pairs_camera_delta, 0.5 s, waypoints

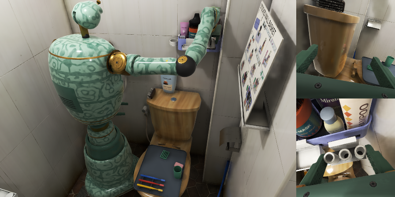R 336 -321 1154, 23 29 93, 95 14 -28, 76. L -176 78 1580, 99 1 -14, -12 61 -78, 106. Base. Camera 1228, -7 -80 -60

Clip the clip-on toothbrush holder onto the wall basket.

R: position x=+3 y=-16 z=-1 rotation rx=+1.1 ry=-0.4 rz=-1.7 grip=-10 | L: position x=+0 y=+0 z=+0 rotation rx=-0.1 ry=-0.1 rz=+0.1
